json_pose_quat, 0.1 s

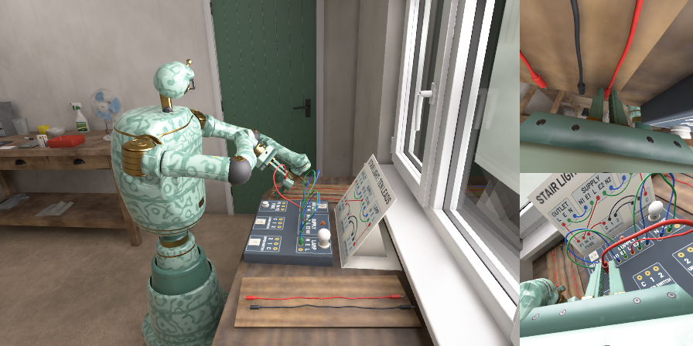R 493 72 233, 73 -7 -68, -28 -94 -20, 10. L 434 295 25, -58 2 -81, -4 -100 0, 10. Base. Camera 623 -1115 717, -17 91 -37, 98 16 -7
{"right": {"position": [0.493, 0.072, 0.233], "rotation": [0.036, -0.899, 0.171, -0.401], "gripper": 0.010}, "left": {"position": [0.434, 0.295, 0.025], "rotation": [0.005, -0.952, 0.020, 0.304], "gripper": 0.010}, "base": [0.000, 0.000, 0.000]}

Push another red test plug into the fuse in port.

{"right": {"position": [0.463, 0.119, 0.212], "rotation": [0.020, -0.897, 0.074, -0.436], "gripper": 0.000}, "left": {"rotation": [0.004, -0.952, 0.020, 0.304], "gripper": 0.000}}
